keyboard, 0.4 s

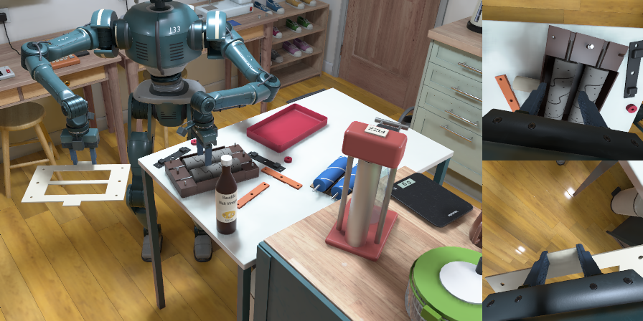R -499 991 1392, 0 100 -1, 100 0 6, 49. L -108 991 1436, 0 100 0, -44 -1 90, 59. Base. Camera 1099, 1 57 82, 100 -2 0

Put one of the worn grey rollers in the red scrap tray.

R> x10 L> f44 s1
